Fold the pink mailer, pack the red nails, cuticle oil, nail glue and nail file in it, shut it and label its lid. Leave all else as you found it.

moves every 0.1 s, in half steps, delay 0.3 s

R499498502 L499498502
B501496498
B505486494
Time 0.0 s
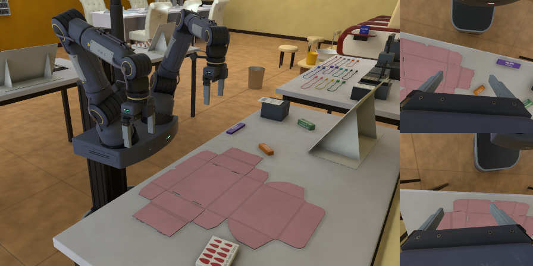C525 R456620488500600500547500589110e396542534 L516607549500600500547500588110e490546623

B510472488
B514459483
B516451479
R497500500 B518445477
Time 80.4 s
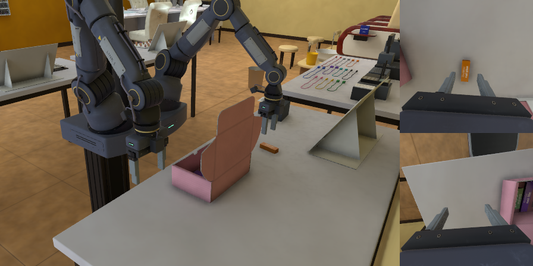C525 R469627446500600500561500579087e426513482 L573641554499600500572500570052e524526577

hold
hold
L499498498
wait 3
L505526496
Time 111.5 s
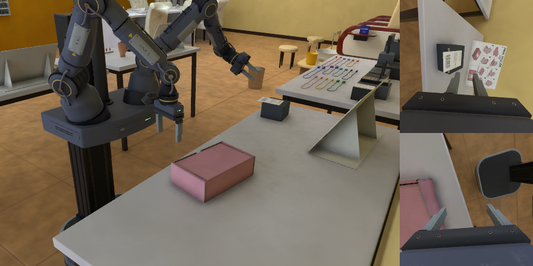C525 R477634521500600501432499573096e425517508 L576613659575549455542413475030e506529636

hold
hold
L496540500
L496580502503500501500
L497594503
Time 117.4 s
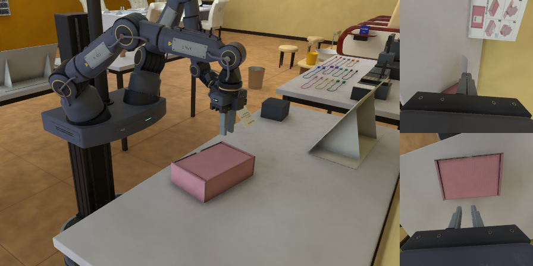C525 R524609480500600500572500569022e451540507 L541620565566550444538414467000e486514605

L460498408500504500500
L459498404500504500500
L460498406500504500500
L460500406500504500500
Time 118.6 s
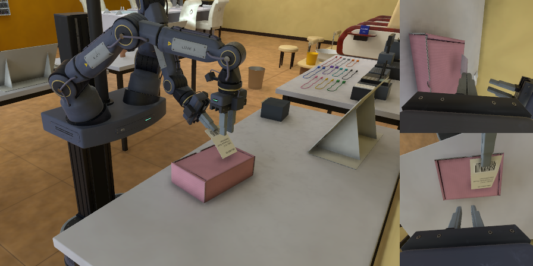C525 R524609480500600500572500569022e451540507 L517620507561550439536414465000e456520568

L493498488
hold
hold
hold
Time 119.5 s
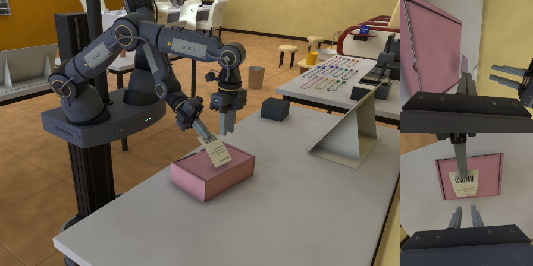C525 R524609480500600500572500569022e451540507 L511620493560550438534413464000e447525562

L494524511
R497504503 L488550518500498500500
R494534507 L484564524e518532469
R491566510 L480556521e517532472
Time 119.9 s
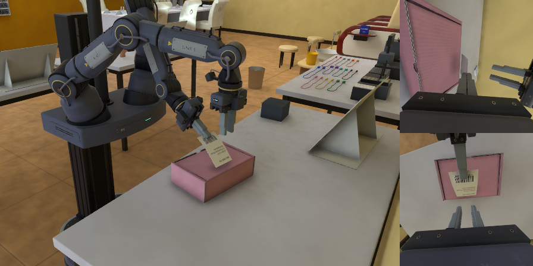C525 R524609480500600500572500569022e451540507 L511620493560550437534413464000e448525562

R488592513 L482552520e510532472
R488598513 L486540514e505528476
R490590513 L492522507e505516487
R491576510 L497508503501500502516e502506495
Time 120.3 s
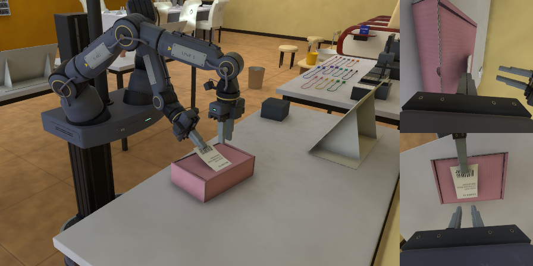C525 R523616481500600500572500569022e451540507 L508632497561550438534413464000e450531556

R494554507 L499500503
R497536503 L499496503
R497518503500498500500 L499494503
R499504503 L500490500
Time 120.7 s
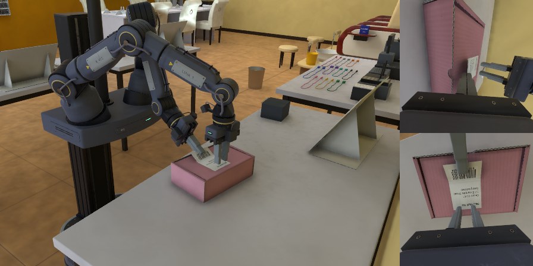C525 R521636483500600500572500569022e453544506 L506638498561550438535414464000e450535553

L500488500
L495486504497500499500
L473492528
L453496549
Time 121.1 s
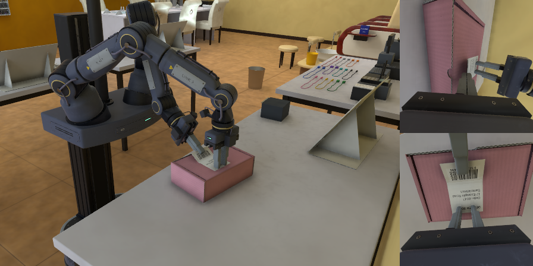C525 R521640483500600500572500570022e454546506 L507637498560551438535414464007e450534553

L454524547
R498504501500500500500 L469552534
L485552517509500507500
R495504504 L494534507515500516500
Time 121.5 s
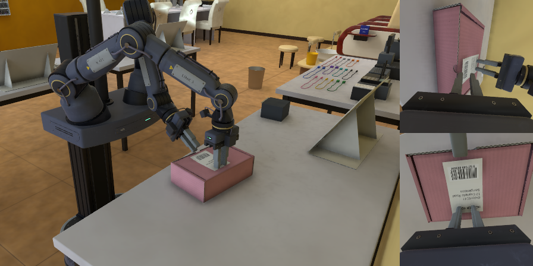C525 R521640483500600500572500570022e454546506 L500636505560550438535413464016e447532555

R484506515 L498514501512500513500
R473506528
R464506538
R462506539
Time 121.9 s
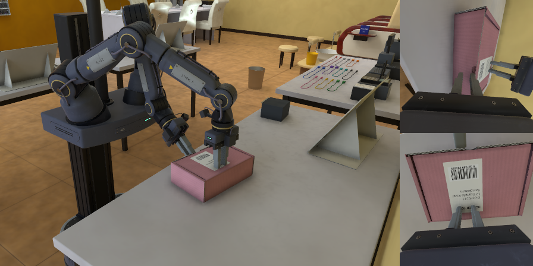C525 R521640483501600499572500570022e454546506 L497645508557558441540418459016e447536552

R463506537
R463506537
R462506539
R463506537
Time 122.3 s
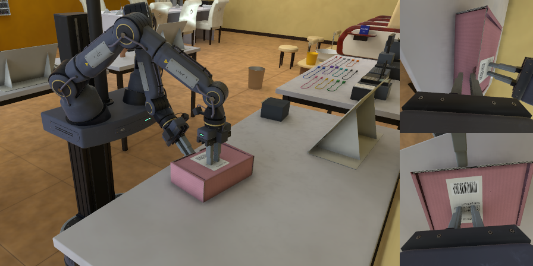C525 R514641490501600499572500570022e451540508 L497646508556559442541419458016e448535552

R465506536
R468506533
R477506524
hold
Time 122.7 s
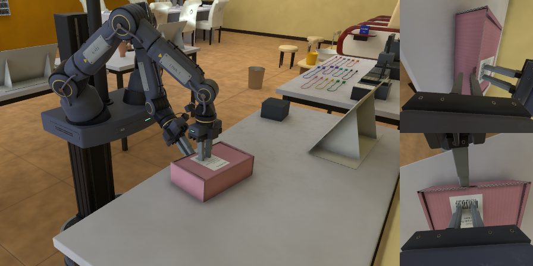C525 R508641497501600499572500570022e448534511 L497646508556559442541419458016e448535552

hold
hold
R496466502 L500474515493500494534
R491430493503500501528 L505450533492500490500
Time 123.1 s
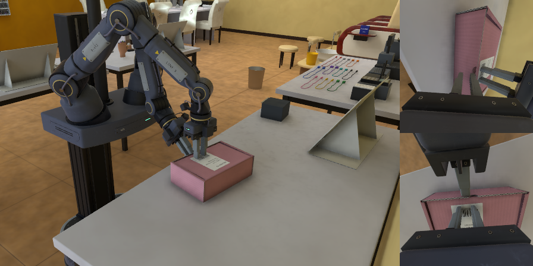C525 R504641500501600499572500570022e446531513 L497646508556559442541419458016e448535552

R473404466 L530436548503500501500
R450408441 L561436553515500516500
R445426434 L577438557522500523500
R452444442 L579438556524500523500
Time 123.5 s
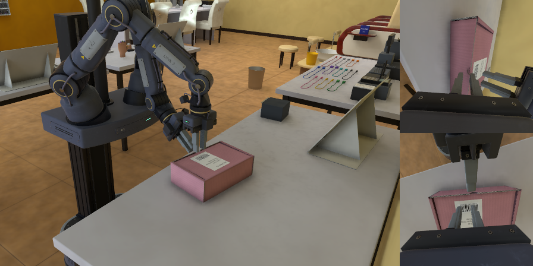C525 R503632499501600500572499570022e442528513 L498639512558555440538417460020e447532555

R469470467 L565446549521500520500
R489490489 L545460536515500516500
R498498501 L523478519
L507494508
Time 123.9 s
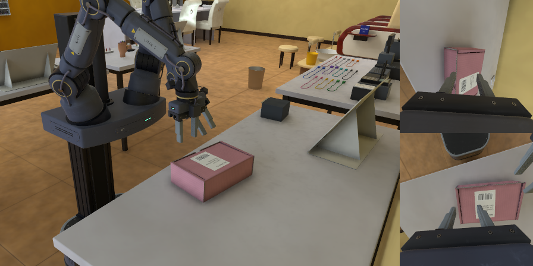C525 R493618486501600500572499570050e429519508 L514626523549572450550430448050e460515576

hold
hold
hold
L498498501
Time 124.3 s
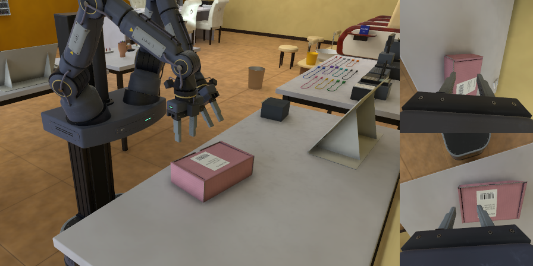C525 R492617485500600500572499570050e428519508 L519622527545577454553436445050e464511585

L497498499
hold
hold
hold
hold
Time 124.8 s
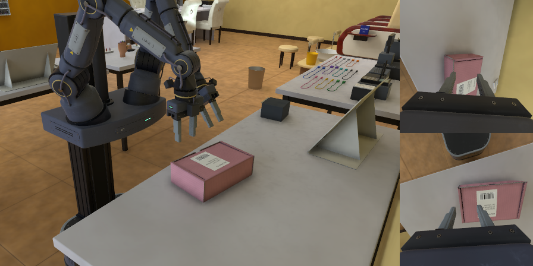C525 R492617486500600500572500570050e428519508 L519622527545576454553435445050e463511585

hold
hold
L498498501
hold
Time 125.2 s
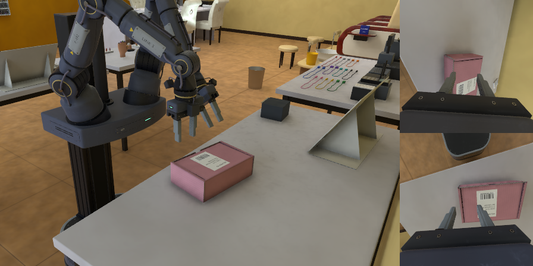C525 R492617486500600500572500570050e428519508 L519622527545576454553435445050e463511585

hold
hold
hold
hold
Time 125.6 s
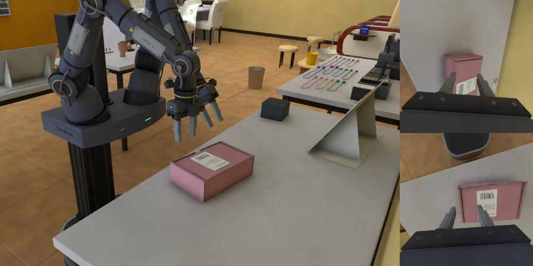C525 R492617486500600500572500570050e428519508 L519622527545576454553435445050e463511585

done
